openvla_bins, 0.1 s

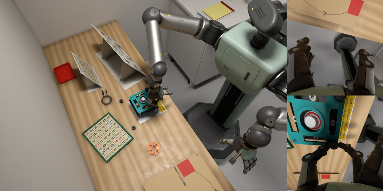R 73 35 1261, 8 49 87, 78 -58 25, 19, tips 0 -22 145, 23 103 128, 0 15 147, -23 104 128. L 402 260 930, 4 51 86, -60 -67 43, 126, tips 0 76 145, 23 -74 147, 0 -74 147, -23 -74 147. Base. Camera 1222, -4 -51 -86

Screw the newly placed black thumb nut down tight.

128 128 127 130 151 167 10 128 128 128 128 128 128 128 128 128 128 128 128 128 128 128 128 128 128 255 128 128 128 128 128 128 128 128 128 128 128 128 128 128 128
